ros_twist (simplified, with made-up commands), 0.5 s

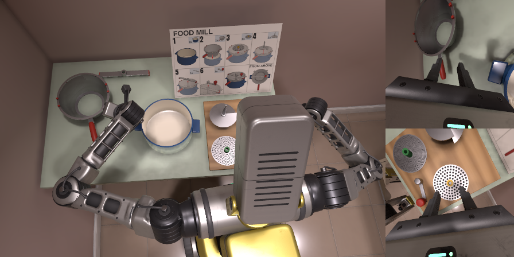R 335 -222 99, 15 34 -93, 91 -41 0, 46. L 467 380 145, 39 47 -79, -28 -76 -59, 38. Base. Camera 3 175 1149, 34 -8 -94, -19 -98 1

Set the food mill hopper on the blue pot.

right_twist: {linear: {x: 0.000, y: 0.000, z: 0.000}, angular: {x: 0.00, y: 0.00, z: 0.00}}
right_gripper: {position: 0.046}
left_twist: {linear: {x: 0.139, y: -0.006, z: -0.035}, angular: {x: 0.02, y: 0.00, z: 0.00}}
left_gripper: {position: 0.038}
cmd_vel: {linear: {x: 0.000, y: 0.000}, angular: {z: 0.000}}
